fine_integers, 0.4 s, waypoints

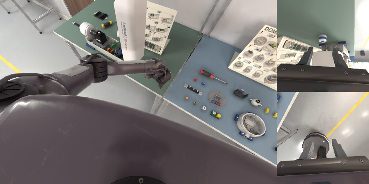R 110 -540 1053, -1 0 -100, -87 -50 0, 50. L 573 126 940, 55 56 -62, -71 71 1, 53. Base. Head 20 66. Camera 110 17 1607, 38 14 -91, 34 -94 0
10985,-54024,105335,27201,-15672,-84,5030,57277,12573,94027,-8638,21061,4370,5311,0,0,0,3488,11508

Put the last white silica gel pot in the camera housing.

10912,-53976,105373,27196,-15669,-71,5030,63006,18308,88117,-8778,20916,4307,5311,-2,2,-1,3480,11506
